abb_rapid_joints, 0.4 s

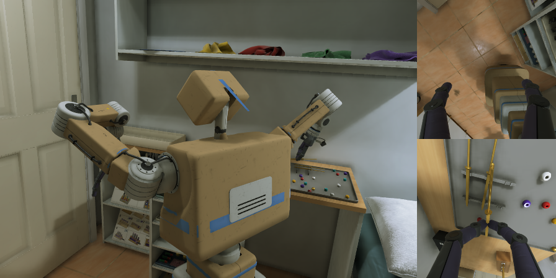R joints 36 139 -68 90 -36 55 -49, 159 -673 78, 34 11 -93, -62 78 -13, 0, tips 0 -7 146, 0 9 146. L joints 126 27 -105 102 -84 25 -107, 408 217 32, 0 0 -100, 0 -100 0, 126, tips 0 75 146, 0 -74 147. Torso joints 283. Base. Camera -607 621 521, 73 -64 -25, -65 -76 5
T_ROB_R: MoveAbsJ [35.7,139.4,-68.1,90.5,-36.1,54.7,-49.4], vmax, fine, tool0;
T_ROB_R: g_MoveTo 0.0;
T_ROB_R: Set_thumb [0.0,-6.6,145.7];
T_ROB_R: Set_index [0.0,9.5,146.0];
T_ROB_L: MoveAbsJ [126.1,26.9,-104.6,101.9,-83.8,24.9,-107.0], vmax, fine, tool0;
T_ROB_L: g_MoveTo 126.1;
T_ROB_L: Set_thumb [0.0,74.6,146.0];
T_ROB_L: Set_index [0.0,-74.0,146.6];
Set_torso [283.0];
Set_base [0.0,0.0,0.0];

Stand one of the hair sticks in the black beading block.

T_ROB_R: MoveAbsJ [23.3,138.7,-39.4,101.0,-46.8,31.2,-52.9], vmax, fine, tool0;
T_ROB_R: Set_thumb [0.0,8.9,137.8];
T_ROB_R: Set_index [0.0,-13.1,134.3];
T_ROB_L: MoveAbsJ [126.1,26.9,-104.6,102.0,-83.8,24.9,-106.9], vmax, fine, tool0;
Set_base [0.0,0.1,0.0];
